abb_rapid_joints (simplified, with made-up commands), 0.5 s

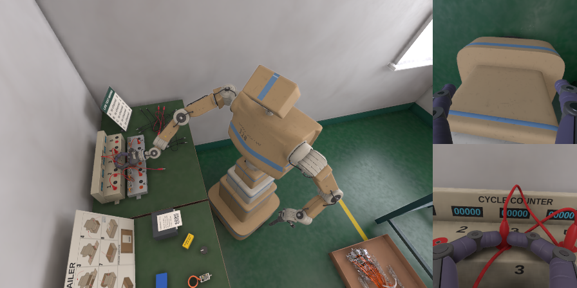R joints 75 24 -133 38 13 -45 -139, 721 -454 892, 92 -38 -6, -39 -92 0, 5, tips 0 -12 130, 0 9 131. L joints -32 28 -8 84 -44 -37 -122, 26 315 501, -13 -23 -96, 99 7 -15, 126, tips 0 75 146, 0 -74 147. Torso joints 448. Base. Camera 650 382 1890, -39 -47 -80, -79 61 2
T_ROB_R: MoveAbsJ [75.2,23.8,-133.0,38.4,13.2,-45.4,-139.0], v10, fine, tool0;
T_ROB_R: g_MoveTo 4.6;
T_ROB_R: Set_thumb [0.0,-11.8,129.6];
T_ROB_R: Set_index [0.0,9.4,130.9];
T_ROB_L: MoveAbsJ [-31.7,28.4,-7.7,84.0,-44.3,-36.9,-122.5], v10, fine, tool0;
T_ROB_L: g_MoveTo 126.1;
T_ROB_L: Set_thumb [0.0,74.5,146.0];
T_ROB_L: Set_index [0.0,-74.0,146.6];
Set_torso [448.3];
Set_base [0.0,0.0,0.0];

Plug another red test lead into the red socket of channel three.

T_ROB_R: MoveAbsJ [72.2,22.5,-131.0,33.7,14.3,-43.0,-140.3], v40, fine, tool0;
T_ROB_R: g_MoveTo 0.0;
T_ROB_R: Set_thumb [0.0,3.1,119.4];
T_ROB_R: Set_index [0.0,-14.5,113.4];
T_ROB_L: MoveAbsJ [-31.8,28.4,-7.6,84.6,-44.5,-37.3,-122.0], v10, fine, tool0;
Set_torso [446.9];
